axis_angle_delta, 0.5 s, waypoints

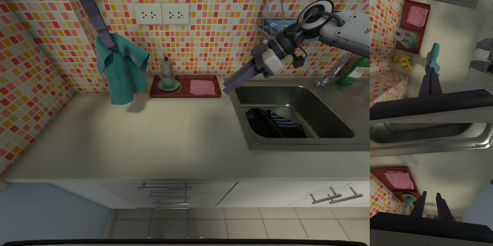R 575 -158 146, 13 59 -80, -98 22 0, 32. L 548 206 306, 13 -7 -99, -91 -41 -9, 2. Base. Head 0 49. Camera 148 0 428, 66 0 -75, 0 -100 0

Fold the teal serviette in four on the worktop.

right position: -1.9 -0.5 -0.6; rotation: 0.98 -0.21 -0.01 11.8
left position: 0.1 -8.6 3.2; rotation: -0.44 -0.39 -0.81 11.5; gripper: 0.4
base: 0.0 0.0 0.0
head: 0.0 -0.2
